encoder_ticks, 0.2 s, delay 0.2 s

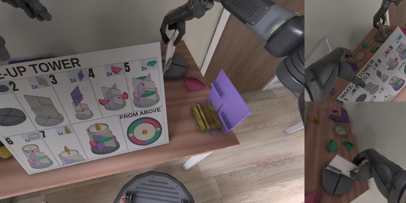R joints 100 12 -82 49 109 -64 -39, 658 7 137, 3 5 -100, 32 95 6, 23, tips 15 26 124, 24 64 126, 6 64 125, -10 41 57, -21 37 56. L joints 16 122 38 125 115 -77 51, 350 262 342, 0 0 -100, -100 0 0, 96, tips 15 12 123, 21 -106 124, 4 -106 125, -13 -107 122, -28 -104 102. Torso joints 186. Base. Head 7 48. Camera 146 12 475, 54 8 -84, 12 -99 -2
3191,2184,1120,2603,3289,1318,1602,23,15,26,124,24,64,126,6,64,125,-10,41,57,-21,37,56,2234,3441,2475,3472,3356,1171,2624,96,15,12,123,21,-106,124,4,-106,125,-13,-107,122,-28,-104,102,186,0,0,2048,2130,2596

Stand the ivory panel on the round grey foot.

3197,2181,1126,2593,3292,1302,1604,22,15,28,124,24,65,126,6,65,126,-10,41,71,-21,38,58,2235,3445,2478,3463,3363,1167,2619,96,15,12,123,21,-106,124,4,-106,125,-13,-107,122,-28,-104,102,186,0,0,2048,2130,2596
